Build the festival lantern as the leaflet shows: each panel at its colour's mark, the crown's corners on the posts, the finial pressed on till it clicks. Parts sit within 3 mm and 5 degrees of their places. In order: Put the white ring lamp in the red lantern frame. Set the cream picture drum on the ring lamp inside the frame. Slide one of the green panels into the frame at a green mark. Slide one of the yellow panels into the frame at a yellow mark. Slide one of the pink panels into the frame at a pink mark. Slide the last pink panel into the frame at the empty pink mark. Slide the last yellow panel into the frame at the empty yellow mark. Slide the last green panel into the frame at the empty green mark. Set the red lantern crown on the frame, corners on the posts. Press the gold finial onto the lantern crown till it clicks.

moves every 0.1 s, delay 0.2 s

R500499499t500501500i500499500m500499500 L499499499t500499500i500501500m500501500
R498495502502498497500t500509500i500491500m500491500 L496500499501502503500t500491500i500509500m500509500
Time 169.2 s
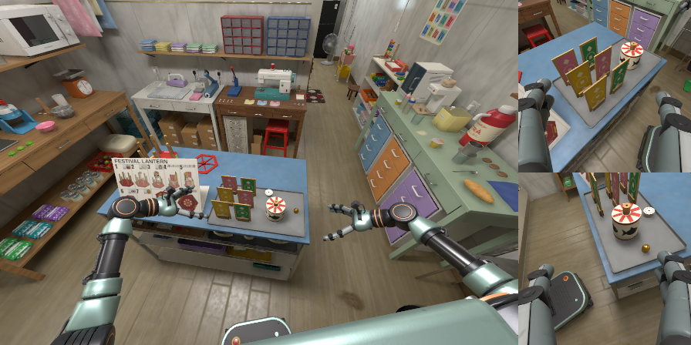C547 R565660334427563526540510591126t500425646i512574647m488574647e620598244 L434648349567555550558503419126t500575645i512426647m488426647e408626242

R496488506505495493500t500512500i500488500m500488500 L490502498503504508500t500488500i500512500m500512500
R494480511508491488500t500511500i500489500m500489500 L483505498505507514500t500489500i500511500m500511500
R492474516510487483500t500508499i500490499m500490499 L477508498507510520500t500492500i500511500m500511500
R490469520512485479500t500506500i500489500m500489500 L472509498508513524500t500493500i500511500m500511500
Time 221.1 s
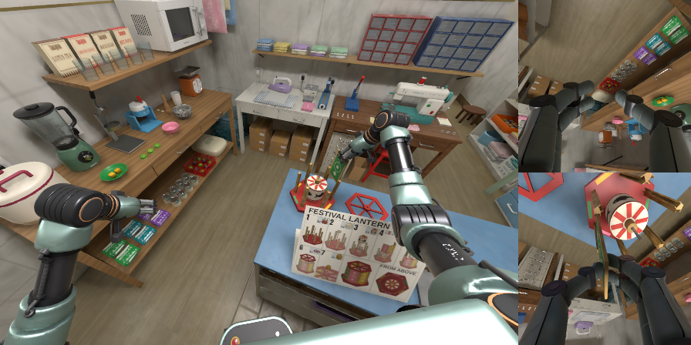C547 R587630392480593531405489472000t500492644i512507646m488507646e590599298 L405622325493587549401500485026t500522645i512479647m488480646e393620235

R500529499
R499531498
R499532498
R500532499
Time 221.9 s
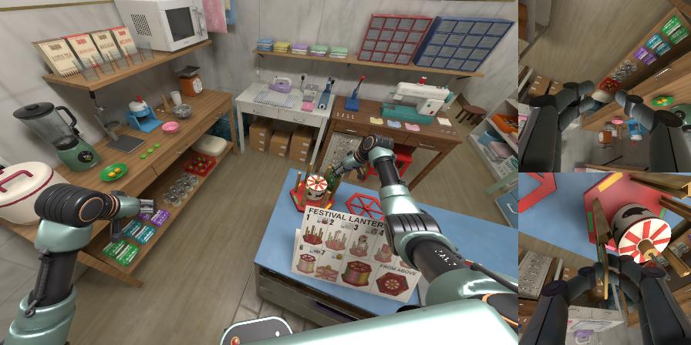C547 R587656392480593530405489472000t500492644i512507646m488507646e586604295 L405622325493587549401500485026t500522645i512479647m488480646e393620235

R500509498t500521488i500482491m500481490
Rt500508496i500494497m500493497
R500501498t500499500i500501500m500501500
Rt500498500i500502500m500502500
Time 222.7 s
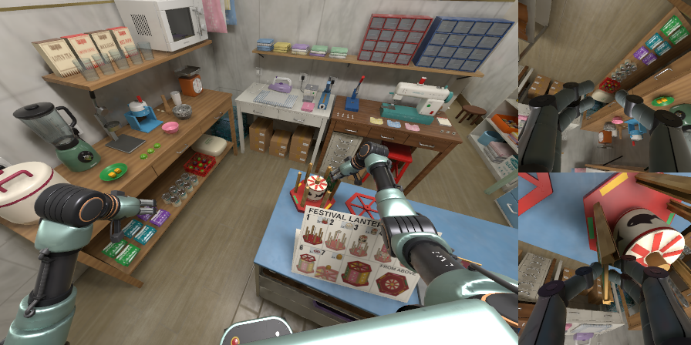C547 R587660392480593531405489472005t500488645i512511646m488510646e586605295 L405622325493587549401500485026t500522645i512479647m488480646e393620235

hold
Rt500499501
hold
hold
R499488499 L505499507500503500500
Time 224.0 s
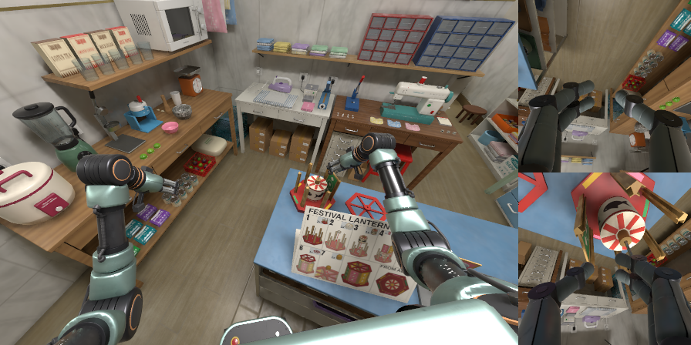C547 R576638384484589542402491483026t500478646i512521646m488521647e591611283 L420621348509588546401502516026t500522645i512479647m488480646e420622262

R461472472501512503500 L534497538499516500500
R463474473501511502500 L538497536498517500500
R468477477501510501500 L539497532498516500500
R475481481501508501500 L541496529497516500500
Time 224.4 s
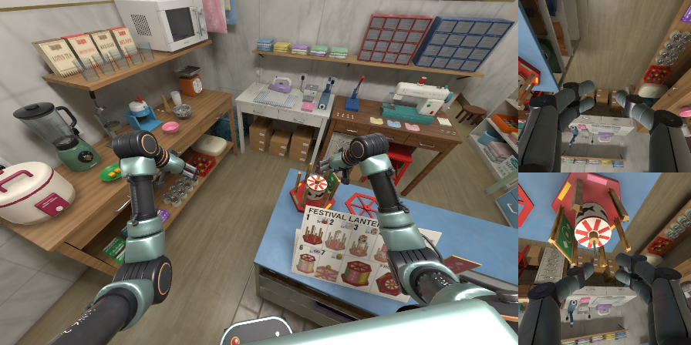C547 R561627372489587548401488499026t500478646i512521646m488521647e585617279 L435620365520589541408502539026t500522645i512479647m488480646e433614277

R483486486500505501500 L541496524495516501500
R490492491500503501500 L540496519494516501500
L537497514494514501500
R499499499 L527498509495510500500
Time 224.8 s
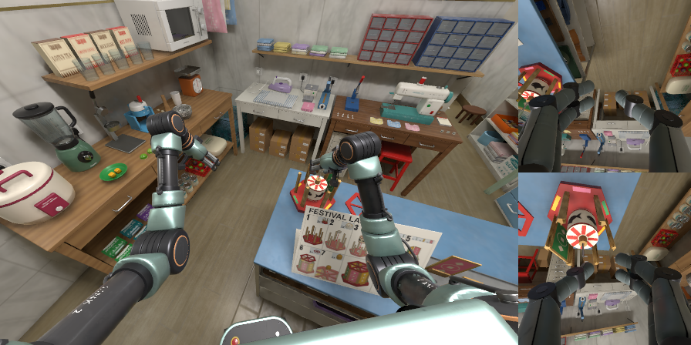C547 R553621366493587550401487508026t500478646i512521646m488521647e576621279 L455619376528592526422506562026t500522645i512479647m488480646e443601289

L519497506496507500500
L509498503498504500500
L502498500
hold
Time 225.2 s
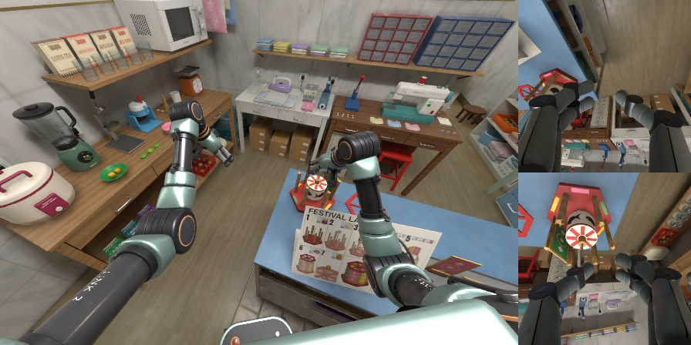C547 R553621366492587549401487508026t500478646i512521646m488521647e575621279 L462619379529594519428509569026t500522645i512479647m488480646e446593294

hold
hold
hold
hold
L498500499
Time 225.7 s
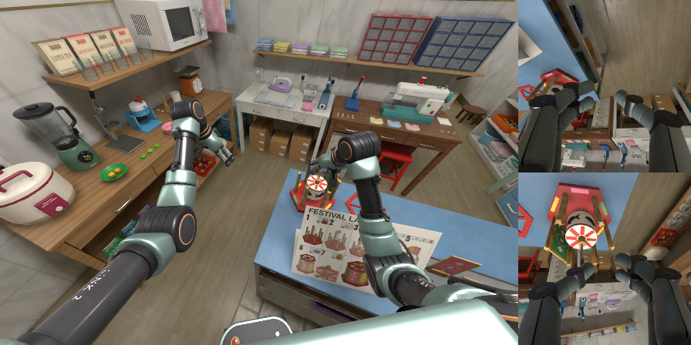C547 R553621366492587549401487508026t500478646i512521646m488521647e575621279 L462618379529594519428509568026t500522645i512479647m488480646e446593294

hold
L498499498
L499498498
hold
B500500499
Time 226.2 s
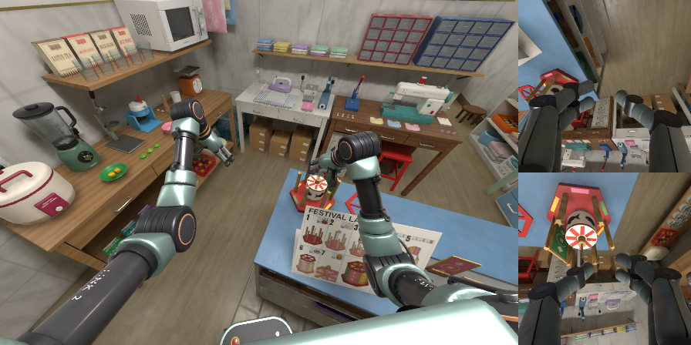C547 R553621366492587549401487508026t500478646i512521646m488521647e575621279 L462619379529594519428509568026t500522645i512479647m488480646e446593294

B499499495
B498497487
B496496478
B494494469
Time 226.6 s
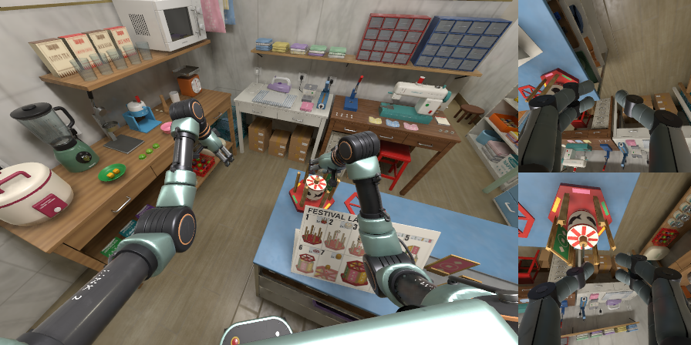C547 R553621366493587549401487508026t500478646i512521646m488521647e576621279 L462619379530594519428509568026t500522645i512479647m488480646e445593293

B492492461
B491490454
B490490447
B488489439
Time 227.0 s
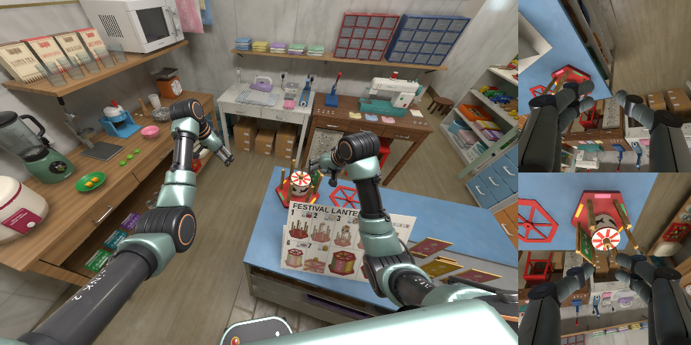C547 R553621366492587549401487508026t500478646i512521646m488521647e576621279 L462618379530594519428509568026t500522645i512479647m488480646e446593293

B487488433
B487487430
B486486426
B484485421
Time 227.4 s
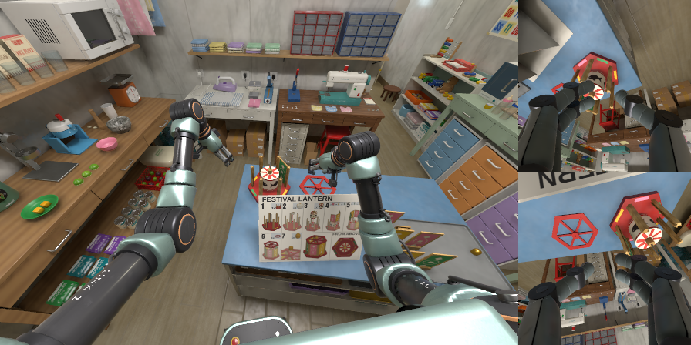C547 R553621366492587549401487508026t500478646i512521646m488521647e573621281 L462618379529594519428509568026t500522645i512479647m488480646e443593292

B484484419
B483484416
B483484414
B483485416
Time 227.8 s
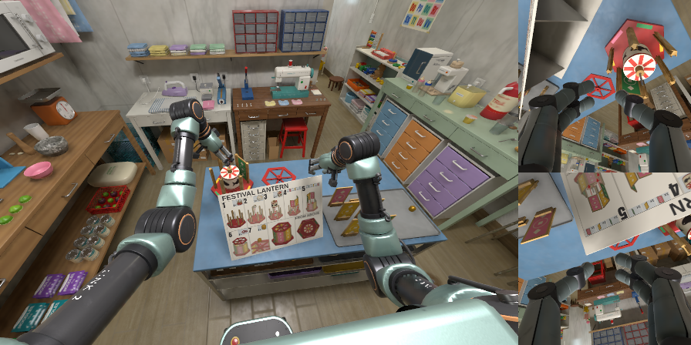C547 R553621366492587549401486508026t500478646i512521646m488521647e573621281 L462619379529594519428509568026t500522645i512479647m488480646e442593292

B484484415
B484485417
B484485421
B485486423
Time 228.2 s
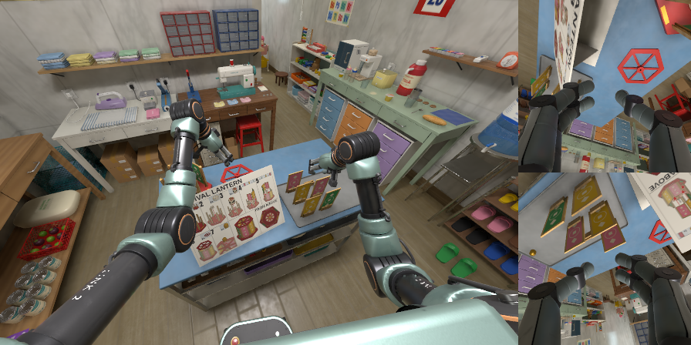C547 R553621366492587549401486508026t500478646i512521646m488521647e572621282 L462619379529594519428509568026t500522645i512479647m488480646e442593292

B486487429
B487488434
B488488438
B490489445
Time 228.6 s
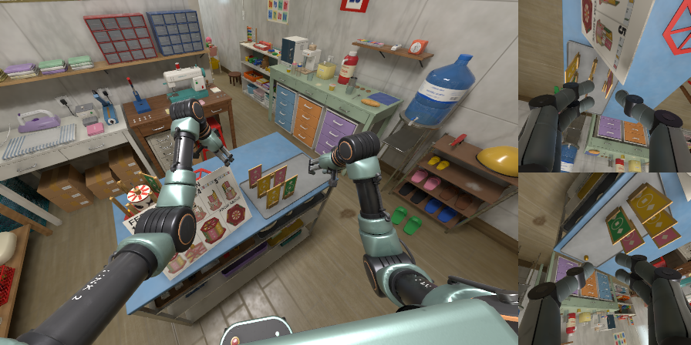C547 R553621366492587549401486508026t500478646i512521646m488521647e573621281 L462618379529594519428509568026t500522645i512479647m488480646e443593293

B491491452
B492492460
B494494468
B495495475
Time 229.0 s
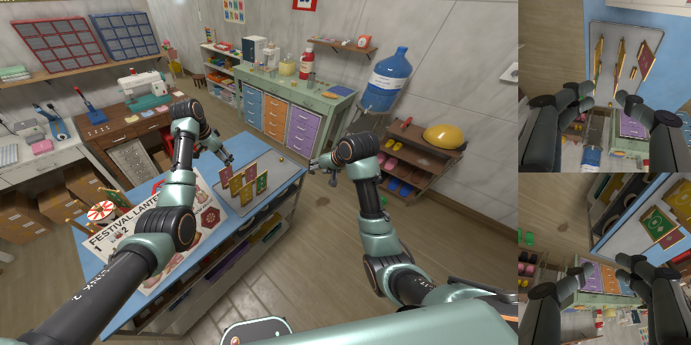C547 R553621366492587549401486508026t500478646i512521646m488521647e574621280 L462618379529594519428509568026t500522645i512479647m488480646e443593293

B497497484
B499498493
R499499499
hold
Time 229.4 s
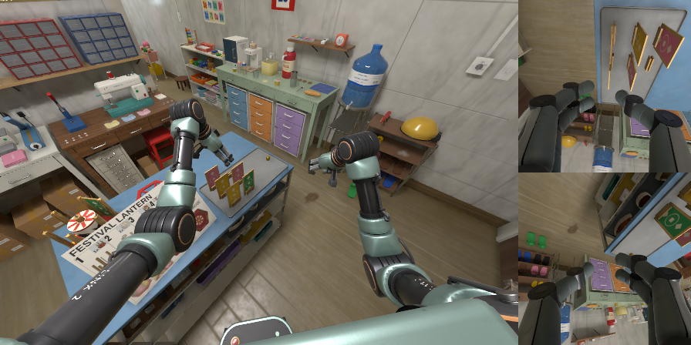C547 R553621366492587549401486508026t500478646i512521646m488521647e575621279 L462618379529594519428509568026t500522645i512479647m488480646e445593294

hold
hold
hold
hold
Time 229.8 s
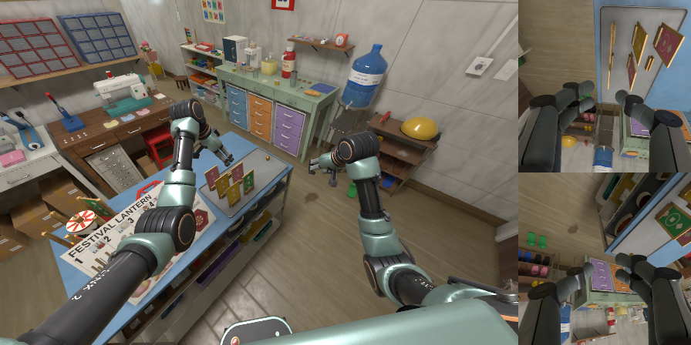C547 R553621366492587549401487508026t500478646i512521646m488521647e576621279 L462618379529594519428509568026t500522645i512479647m488480646e446593294

hold
hold
L499508499
L499518499
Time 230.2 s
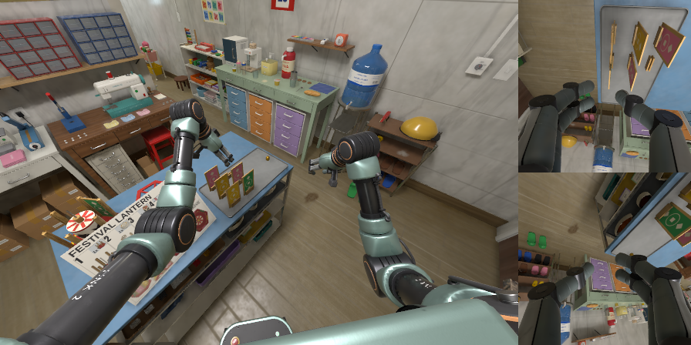C547 R553621366492587549401487508026t500478646i512521646m488521647e576621279 L462619379529594519428509568026t500522645i512479647m488480646e445593294

L499530498
L499538498
L499544499
L499546499
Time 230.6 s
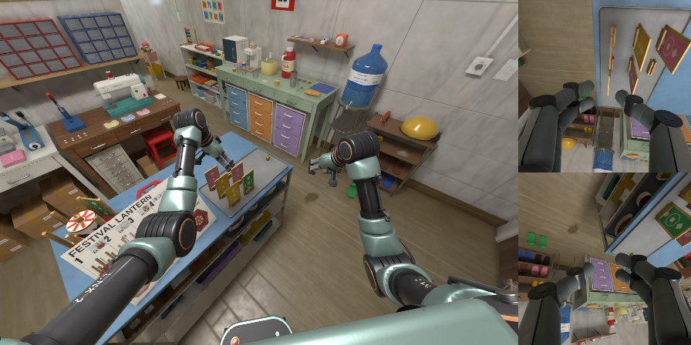C547 R553621366492587549401487508026t500478646i512521646m488521647e576621279 L462630379530594519428509568026t500522645i512479647m488480646e445597291

L499542499
L499534499
L499525498
L500517498
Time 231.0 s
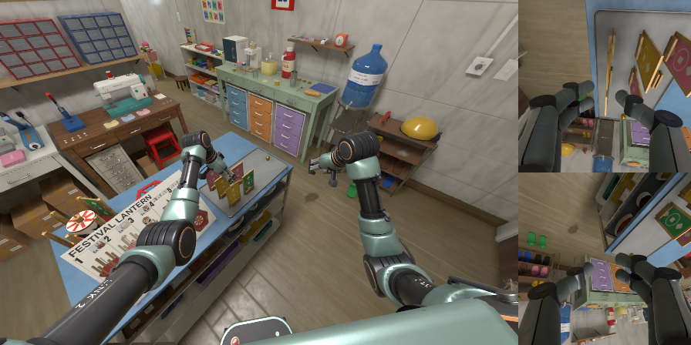C547 R553621366492587549401487508026t500478646i512521646m488521647e576621279 L462650379529594519428509569026t500522645i512479647m488480646e445601289

L500508499
hold
hold
hold
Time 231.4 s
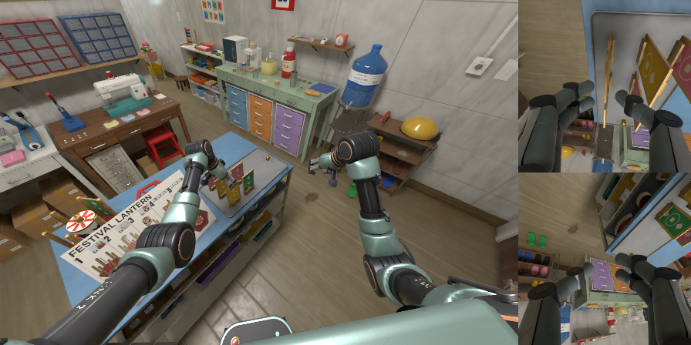C547 R553621366492587549401487508026t500478646i512521646m488521647e576621279 L462654379529594519428509568026t500522645i512479647m488480646e444602288

hold
hold
L500498498
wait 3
L501507498t500496500i500505499m500504500
L502516498501500499500i500505499
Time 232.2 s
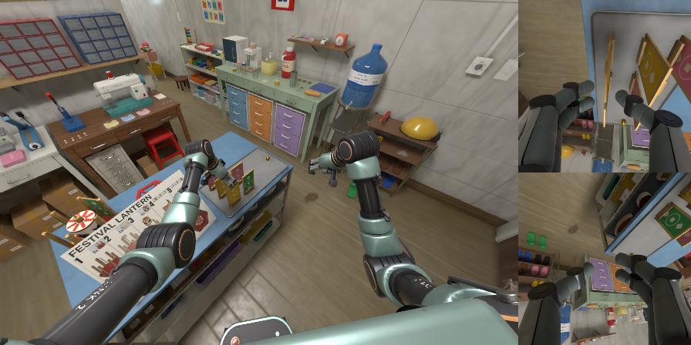C547 R553621366492587549401487508026t500478646i512521646m488521647e576621279 L462653379529594519428509568026t500522645i512479647m488480646e444602288

L501520498t500496500i500505500m500504500
L499519498i500502500m500502500
L499516498500500500500t500491497i500507498m500507498
L499511498t500498500i500502500m500502500
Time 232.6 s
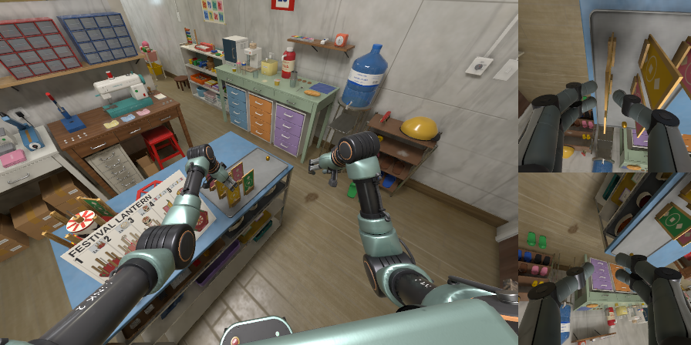C547 R553621366492587549401487508026t500478646i512521646m488521647e576621279 L463660379530593520428509569018t500518645i512484646m488483646e444602288

L499505498t500493497i500506498m500506498
Lt500503502i500497501m500498501
hold
Lt500500502i500502501m500502501
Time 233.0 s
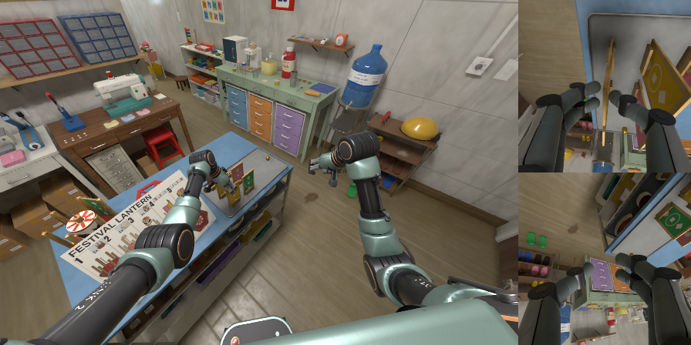C547 R553621366492587549401487508026t500478646i512521646m488521647e576621279 L463665379530593519428509569008t500513643i512488645m488488645e444602288

L500499499t500497501i500503501
Lt500495500i500504500m500504500
Lt500495500i500505500m500504500
Lt500495500i500505500m500504500
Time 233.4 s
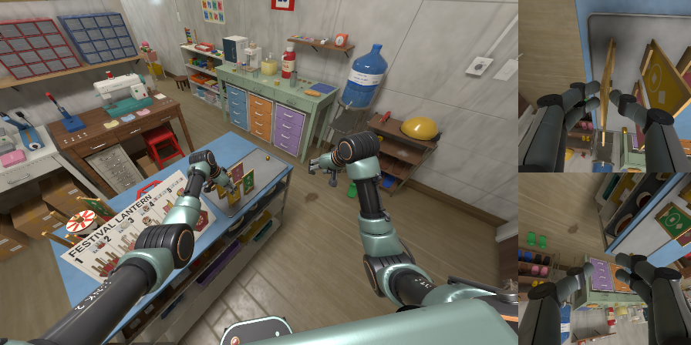C547 R553621366492587549401487508026t500478646i512521646m488521647e576621279 L463665379530593519428509569007t500513646i512488647m488489646e444602288

Lt500495500i500505500m500504500
Lt500499500i500501500m500501500
L499499498t500488493i500509495m500509495
Lt500477486i500518490m500518491
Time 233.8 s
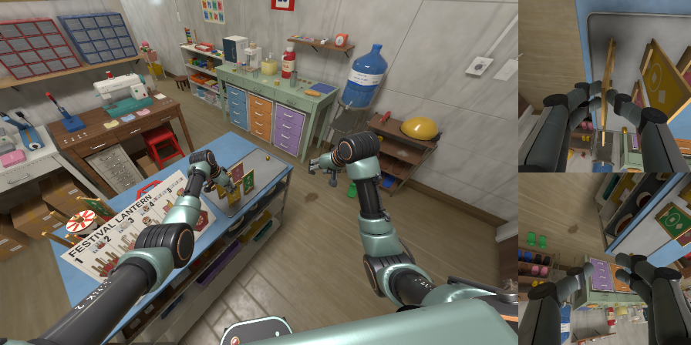C547 R553621366492587549401487508026t500478646i512521646m488521647e576621279 L463665379530593519428509569000t500509646i512492647m488492647e444602288

Lt500470479i500524486m500524486
Lt500471481i500523487m500523487
L499493498
L500482498
L500468499
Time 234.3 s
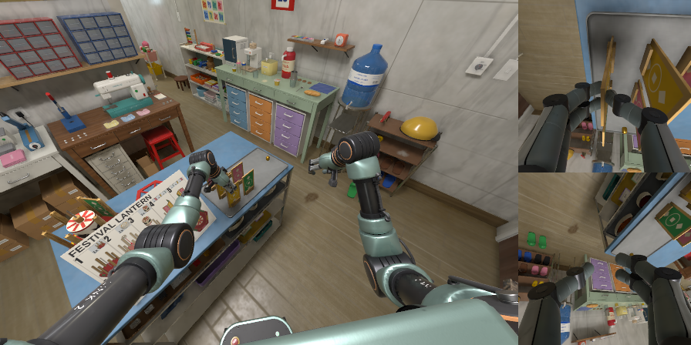C547 R553621366492587549401487508026t500478646i512521646m488521647e576621279 L463664379530593519428509569000t500507644i512493646m488492646e444602288

L500455498
L499448499
L496444500500499500500
L489447503500497500500
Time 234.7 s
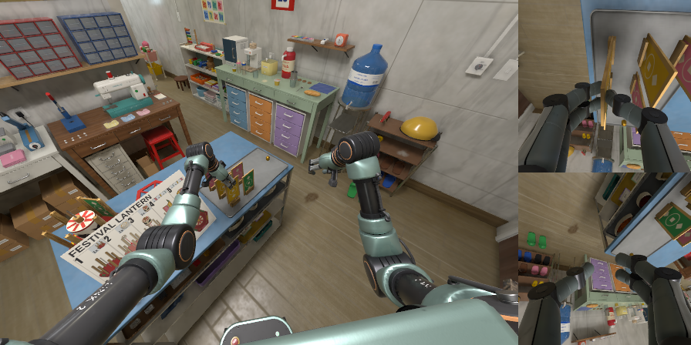C547 R553621366492587549401487508026t500478646i512521646m488521647e576621279 L463647379530593520428509569000t500507644i512493646m488492646e445602288

L479449507501496500500
L468457511502494499500
L460466515503492499500
L453475518504490499500
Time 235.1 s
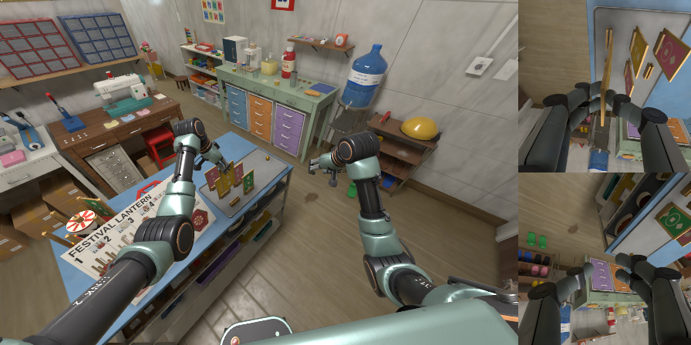C547 R553621366492587549401487508026t500478646i512521646m488521647e575621279 L455626383529593523424508564000t500507644i512493646m488492646e440596293

L450483518504489500500
L448487516504489500500
L448488513504489499500
L447490509503488500500
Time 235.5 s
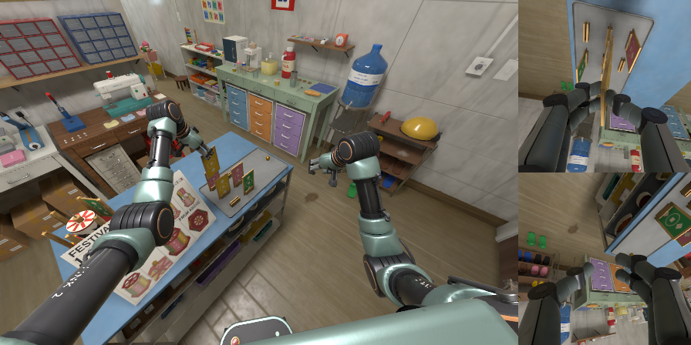C547 R553621366492587549401487508026t500478646i512521646m488521647e576621279 L437619390526592531416505553000t500507644i512493646m488492646e429589296

L445491504503487500500
L446492500503487500500
L444493496502487500500
L445494491502487500500
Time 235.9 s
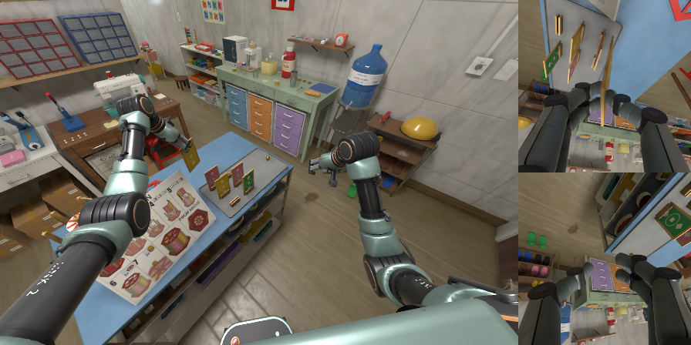C547 R553621366492587549401487508026t500478646i512521646m488521647e576621279 L414615394520590539407504538000t500507644i512493646m488492646e417585296

L445495487502487499500
L446496483501487499500
L447497480500487499500
L449498476500487500500
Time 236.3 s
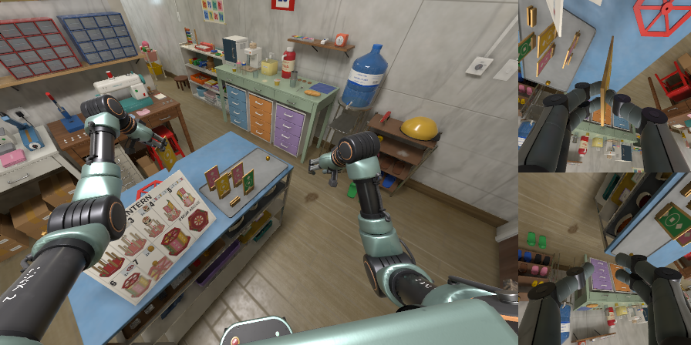C547 R553621366492587549401487508026t500478646i512521646m488521647e576621279 L390613391513589544402504520000t500507644i512493646m488492646e405585291

L450498472499487499500
L454499469499487499500
L456501465499487499500
L459503462499488499500
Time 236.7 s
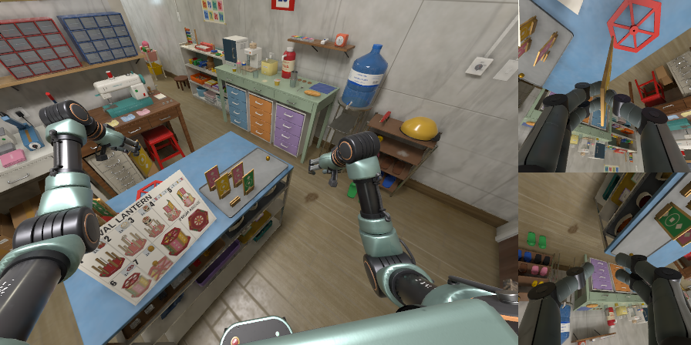C547 R553621366492587549401487508026t500478646i512521646m488521647e576621279 L368612381506589545400506501000t500507644i512493646m488492646e394587284

L461503460499488499500
L464504459499488498500
L466506456499489498500
L468506456499489499500t500473483i500524487
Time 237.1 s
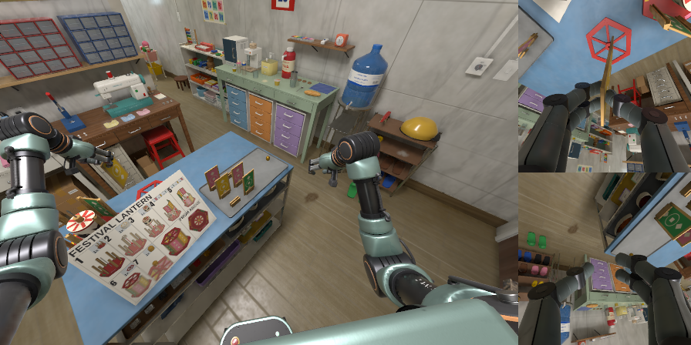C547 R553621366492587549401487508026t500478646i512521646m488521647e576621279 L349614363498590544402508480000t500507644i512493646m488492646e383591270

L471506459499490499500
L477504467500492499500
L484503476500494499500
L491501486499497499500
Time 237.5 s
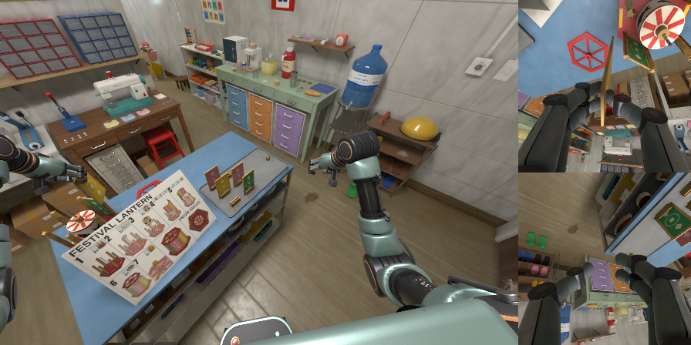C547 R553621366492587549401487508026t500478646i512521646m488521647e576621279 L337617348493590543406509467000t500507644i512493646m488492646e372592254

L497500494
hold
hold
hold
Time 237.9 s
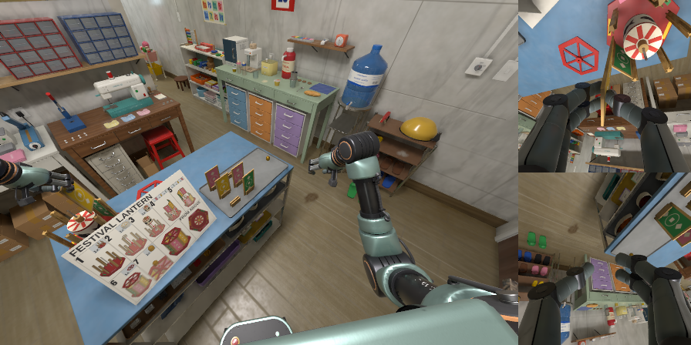C547 R553621367492587549401487508026t500478646i512521646m488521647e576621279 L333618343493590542407510463000t500507644i512493646m488492646e371591250

hold
hold
L502498499
hold
L502499499
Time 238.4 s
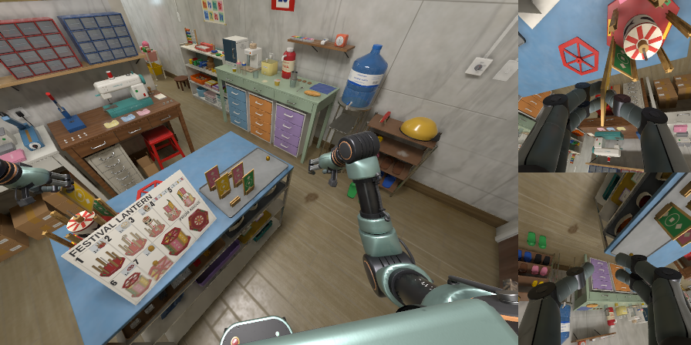C547 R553621366492587549401487508026t500478646i512521646m488521647e576621279 L333618343493590542407510463000t500507644i512493646m488492646e371591250

hold
hold
L502502499501500500500
L503506499501500499500
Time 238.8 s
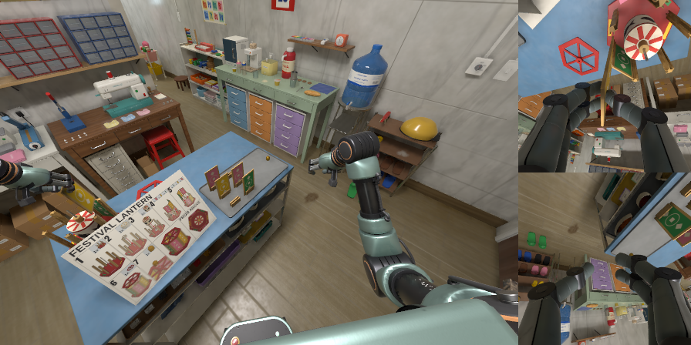C547 R553621366492587549401487508026t500478646i512521646m488521647e576621279 L334618343493590542407510463000t500507644i512493646m488492646e371591250

hold
hold
L501499499
hold
